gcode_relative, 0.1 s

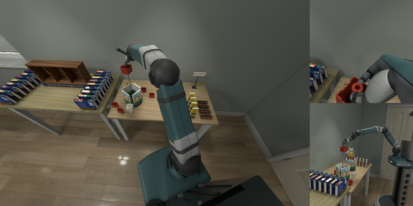R 790 123 449, 29 49 -82, 86 -51 0, 8, tips 16 30 124, 15 61 125, 6 44 63. Base. Head -19 50. Camera 13 148 873, 60 -21 -77, -32 -95 0

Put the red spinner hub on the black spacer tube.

G91 G1 X1.1 Y-0.5 Z-0.7 A0.1 B-0.3 C0.0 S0.0
